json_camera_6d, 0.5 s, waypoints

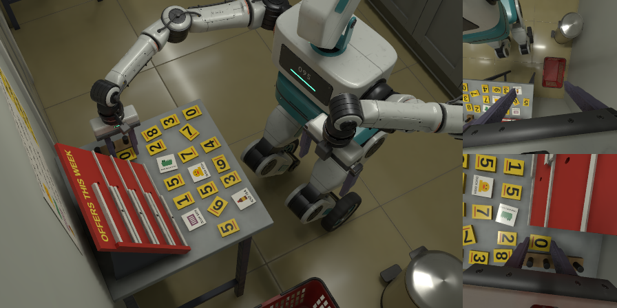R -319 -1 1626, 5 62 79, -90 37 -23, 54. L 226 42 1319, -2 49 87, 65 67 -36, 128. Camera 1464, 2 -49 -87
{"right": {"position": [-0.319, -0.001, 1.626], "rotation": [0.434, 0.694, -0.574, -0.899, 0.371, -0.232], "gripper": 0.054}, "left": {"position": [0.226, 0.042, 1.319], "rotation": [0.762, -0.556, 0.333, 0.648, 0.670, -0.363], "gripper": 0.128}}

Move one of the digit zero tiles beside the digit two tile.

{"right": {"position": [-0.260, -0.034, 1.630], "rotation": [-0.186, 0.784, -0.592, -0.982, -0.173, 0.079], "gripper": 0.044}, "left": {"position": [0.226, 0.042, 1.319], "rotation": [0.754, -0.564, 0.338, 0.657, 0.663, -0.359], "gripper": 0.128}}
